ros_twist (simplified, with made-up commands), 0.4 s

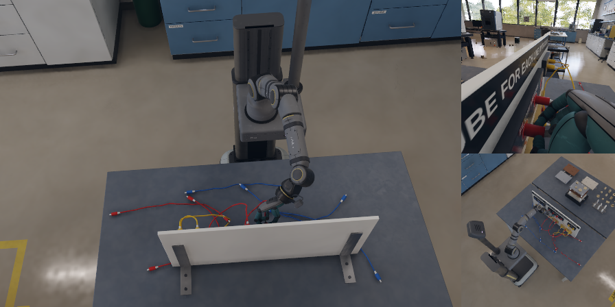R 680 -49 228, 64 -10 -76, -16 -99 -1, 0, tips 8 30 89, 15 48 92, 5 37 53. Base. Camera 1239 -153 1574, -54 0 -84, 6 100 -3

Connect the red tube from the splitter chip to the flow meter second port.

twist: {linear: {x: 0.000, y: 0.000, z: -0.001}, angular: {x: 0.00, y: 0.00, z: 0.01}}
gripper: {position: 0.004}
thumb: {thumb_x: -0.016, thumb_y: -0.044, thumb_z: 0.021}
index: {index_x: -0.011, index_y: 0.050, index_z: 0.030}
middle: {middle_x: 0.000, middle_y: 0.000, middle_z: 0.000}
cmd_vel: {linear: {x: 0.000, y: 0.000}, angular: {z: 0.000}}
